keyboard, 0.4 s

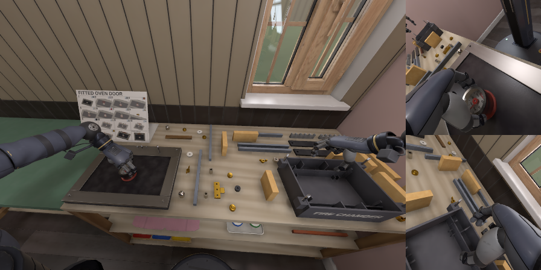R 463 413 312, 0 100 0, -45 0 89, 63, tips 15 8 124, 23 86 126, 6 86 125, -10 40 66, -21 39 60. L -351 537 350, 1 100 0, -92 0 38, 52, tips 16 -12 124, 24 -79 126, 6 -79 125, -10 -43 56, -22 -42 51. Base. Head 8 42. Camera 598, 0 67 74, 100 0 0

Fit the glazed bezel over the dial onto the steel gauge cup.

L> a1 s2 e44 x15
